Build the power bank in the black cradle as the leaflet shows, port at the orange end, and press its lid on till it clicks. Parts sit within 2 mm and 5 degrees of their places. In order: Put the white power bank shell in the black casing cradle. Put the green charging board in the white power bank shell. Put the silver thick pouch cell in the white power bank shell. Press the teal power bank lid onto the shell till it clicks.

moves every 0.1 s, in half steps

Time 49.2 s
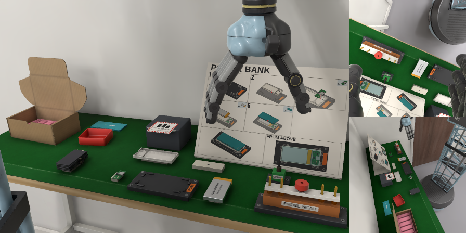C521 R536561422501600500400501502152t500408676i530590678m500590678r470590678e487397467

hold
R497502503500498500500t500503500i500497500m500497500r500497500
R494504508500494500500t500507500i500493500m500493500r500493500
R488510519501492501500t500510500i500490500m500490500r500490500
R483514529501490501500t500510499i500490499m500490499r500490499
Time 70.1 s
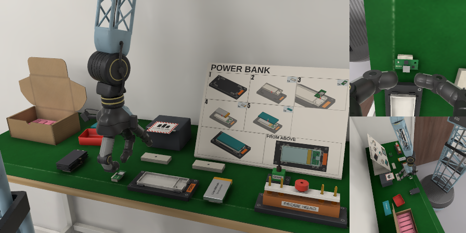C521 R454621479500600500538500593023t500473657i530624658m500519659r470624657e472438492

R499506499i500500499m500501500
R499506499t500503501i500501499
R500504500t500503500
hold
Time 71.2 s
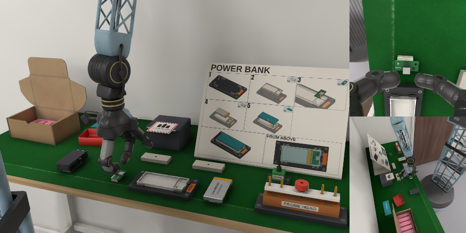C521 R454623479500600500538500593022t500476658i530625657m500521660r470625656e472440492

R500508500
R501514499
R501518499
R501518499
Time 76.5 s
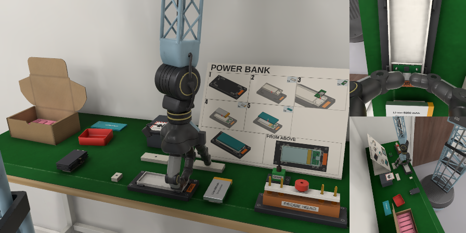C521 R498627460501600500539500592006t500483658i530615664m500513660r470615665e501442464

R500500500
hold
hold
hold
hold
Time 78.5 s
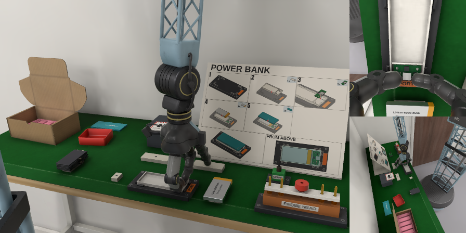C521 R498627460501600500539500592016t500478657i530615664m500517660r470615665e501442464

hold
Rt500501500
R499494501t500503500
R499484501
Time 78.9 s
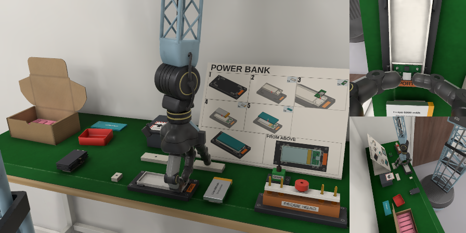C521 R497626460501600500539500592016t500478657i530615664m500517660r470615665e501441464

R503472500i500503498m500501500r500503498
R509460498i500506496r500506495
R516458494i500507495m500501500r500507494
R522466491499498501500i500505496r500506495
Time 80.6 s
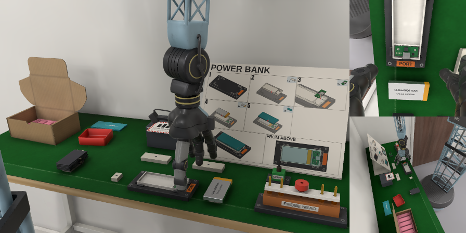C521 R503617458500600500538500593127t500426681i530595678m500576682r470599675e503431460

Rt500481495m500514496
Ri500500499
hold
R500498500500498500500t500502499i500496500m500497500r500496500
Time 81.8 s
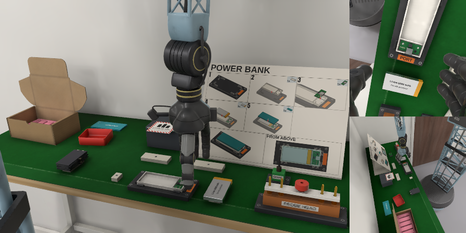C521 R504612458500600500514500599116t500426677i530567678m500566678r470567678e502427460

R522490494500472500500t500507499i500489500m500489500r500489500
R523492493500470500500t500508499i500489500m500489500r500488500
R524494494500468500500t500509500i500489500m500488500r500488500
R523498493500466500500t500510500i500489500m500488500r500488500
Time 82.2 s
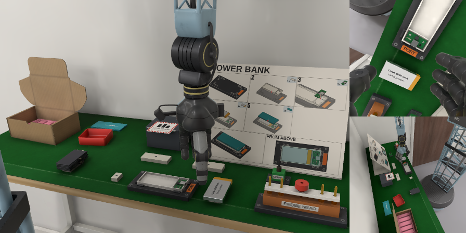C521 R509610457500600500492500600095t500434676i530554678m500552678r470553678e504425458

R523500493500466500500t500510500i500488500m500488500r500488500
R522500494500466500500t500511500i500488500m500488500r500488500
R520500495500466500500t500510500i500488500m500488500r500488500
R517500495500466500500t500510500i500488500m500488500r500488500
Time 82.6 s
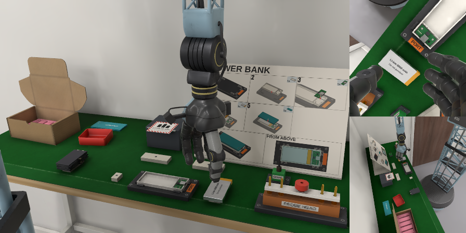C521 R513610456500600500468500595069t500446676i530540678m500538678r470539678e506425454

R514502495500464500500t500511500i500488500m500489500r500488500
R514504495500464500500t500511500i500494500m500495500r500495500
R513504496500466500500t500512500i500495500m500496500r500495500
R511504498500466500500t500512500i500496500
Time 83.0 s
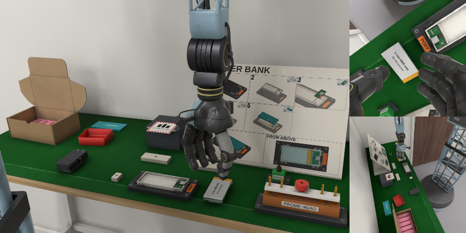C521 R516611455500600500446500584048t500458676i530530678m500529678r470529678e508426452

R510506496501466499500t500512500m500498500
R510508496501466499500t500503499i500497499m500497499r500498499
R509508498500468500500t500511497i500493498m500493498r500493498
R507506499500470500500t500502500i500500499m500499500r500500501
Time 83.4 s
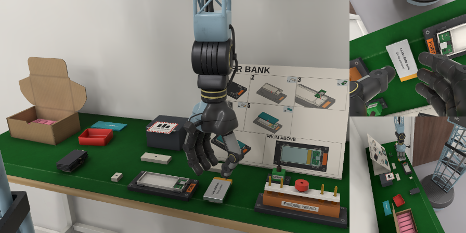C521 R518612454500600500427500569035t500467675i530525678m500525677r470525677e509428450

R504506499500472500500t500502500i500501500r500501500
R504506499500472500500t500508499i500498500m500498500r500498500
R503508500500474500500t500500501i500502501m500502501r500502500
R503508497500476500500t500501500i500501500m500501500r500501500
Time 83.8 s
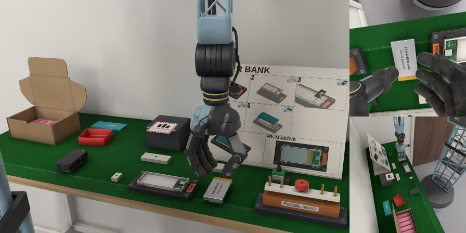C521 R519614454500600500415500553027t500473675i530524677m500524678r470524677e510429449

R501508499500478500500t500498501i500503501m500503501r500503501
R501506499500482500500m500502500
R500506500500484500500
R500506500500488500500
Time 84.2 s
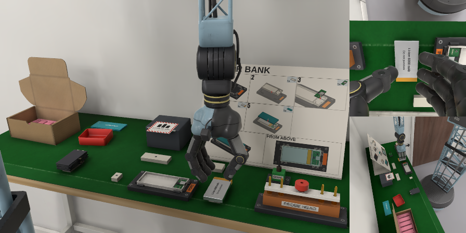C521 R520615454500600500409500541032t500471676i530527678m500527678r470527678e510431448

R499506501
R500506500500498500500
R500506500
R500506500
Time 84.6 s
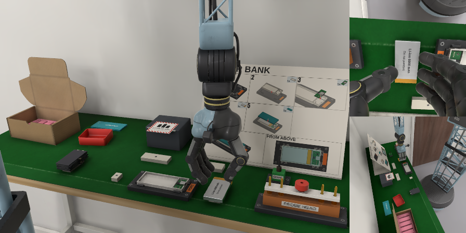C521 R520617454500600500407500538032t500471676i530527678m500527678r470527678e511432448

R500504500
R500504500
R500504500
hold
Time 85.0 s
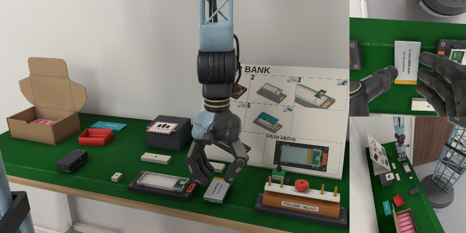C521 R520618454500600500408500538032t500471676i530527678m500527678r470527678e511433449

hold
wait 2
R499502499
R499506499
R497510497
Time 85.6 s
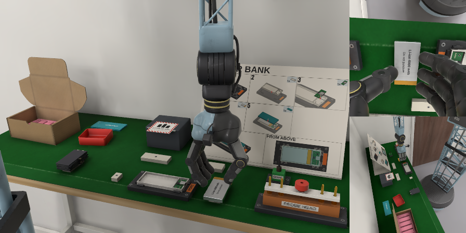C521 R519618454500600500408500538032t500471676i530527678m500527678r470527678e511433449

R497512497
R497512497
R499510499
R500510500
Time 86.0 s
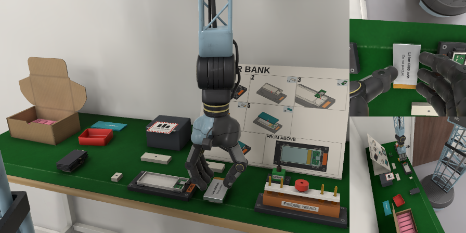C521 R519621453500600500408500538032t500471676i530527678m500527678r470527678e510436450

R500510500
R500508500
R500506500
R499506499
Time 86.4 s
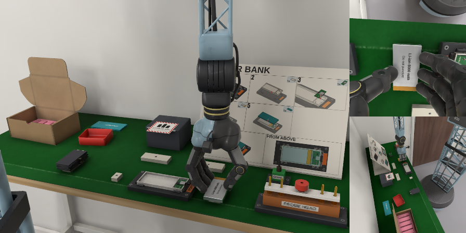C521 R519622453500600500408500538032t500471676i530527678m500527678r470527678e510437450

R499506499
R500498500
hold
hold
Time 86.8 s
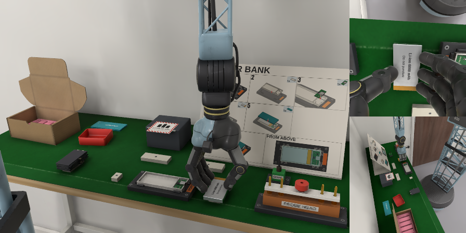C521 R519622453500600500408500538032t500471676i530527678m500527678r470527678e510437450

hold
hold
hold
Rt500503500i500496500m500497500r500496500
R497502500t500505500i500494500m500495500r500494500
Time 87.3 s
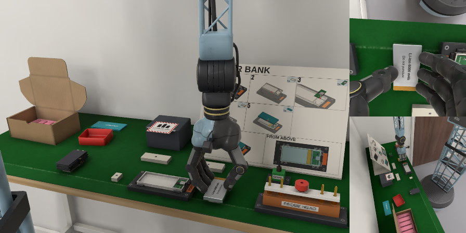C521 R519622453500600500408500538030t500472676i530525678m500526678r470526678e510437450

hold
Rt500505500i500494500m500495500r500494500
Rt500501500i500499500m500500499r500498500
Rt500503499i500498499m500499500r500498499
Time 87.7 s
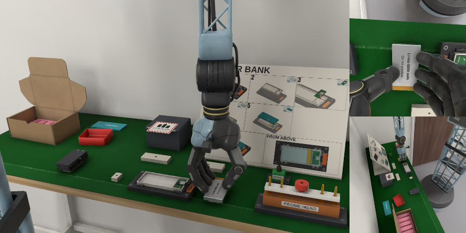C521 R519622453500600500408500538025t500474676i530522679m500522678r470522679e510437450

Rt500506497i500497498m500498499r500497498
Rt500508497i500496498m500497499r500496498
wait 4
R500492500
R497480500500504500500
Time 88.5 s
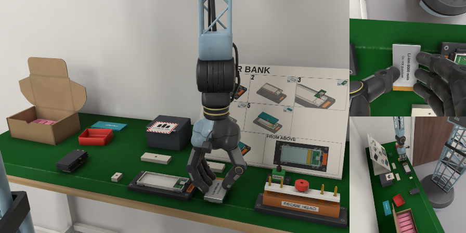C521 R519622453500600500408500538024t500475675i530522678m500522678r470522678e510437450

R488466505501518499500
R474462510500536500500
R451466520500556500500
R431476525500572500500
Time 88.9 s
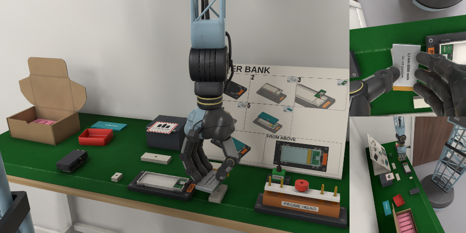C521 R514615455500600500419500558024t500475675i530522678m500522678r470522678e506430456

R415488531500584500500
R409496533499592501500
R413500532499596501500
R421500528499594501500
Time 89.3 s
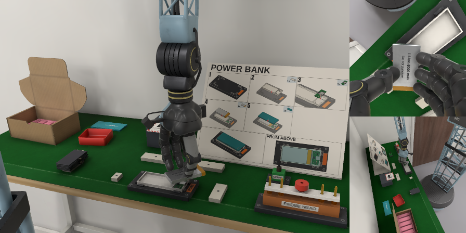C521 R497614461500600500469500595024t500475675i530522678m500522678r470522678e496429469

R429502526500588500500
R439506522500580500500
R452510516501566501500
R465514512501550501500
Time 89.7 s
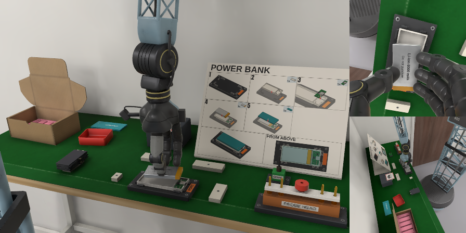C521 R484615466501600500525500597024t500475675i530522678m500522678r470522678e491430475

R480516507500528503500
R491516505500510500500
R499510501500502500500
hold
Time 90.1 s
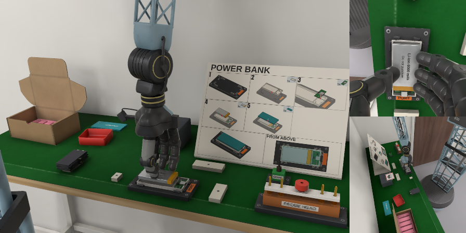C521 R482618467500600500538500593024t500475675i530522678m500522678r470522678e491434476

hold
hold
hold
R499500501
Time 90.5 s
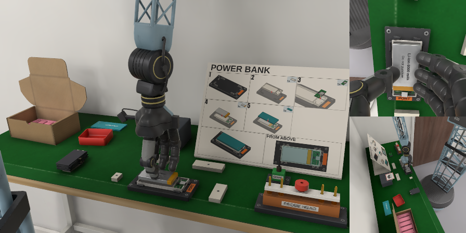C521 R482618467500600500538500593024t500475675i530522678m500522678r470522678e491434475

R497502500
R499506499
R500510500
R500510500
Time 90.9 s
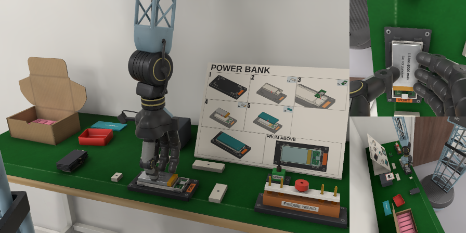C521 R482620467500600500538500593024t500475675i530522678m500522678r470522678e491435475

R500510500
R500508500
R501506501
R500506500
R500500500
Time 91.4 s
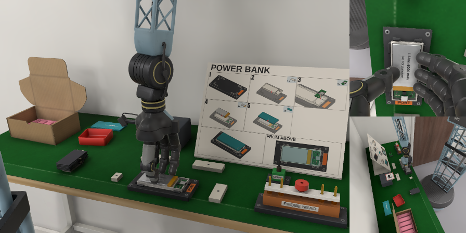C521 R482621467500600500538500593024t500475675i530522678m500522677r470522678e491437476

hold
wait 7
Rt500506498i500497499r500497499
Rt500502499i500500499m500501500r500500499
Rt500498500i500503500m500503500r500503500
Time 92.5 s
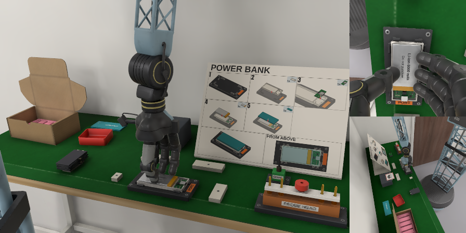C521 R482621467500600500538500593024t500475675i530522678m500522677r470522677e491437476

Rt500497500i500504500m500504500r500504500
Rt500496501i500504501m500504501r500504501
Rt500496501
hold
R500498500
